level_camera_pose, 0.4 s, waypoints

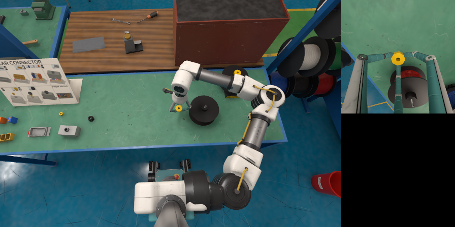R 45 900 378, 0 100 0, 77 0 64, 33, tips 0 -22 198, 19 13 199, -19 12 199. Base. Camera 984, 0 93 36, 100 0 0
R511725344500600500577500564033t500500500i500500500m500500500 B500500500

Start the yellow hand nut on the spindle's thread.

R532705344500600500556500583031t500534487i459473478m543474477
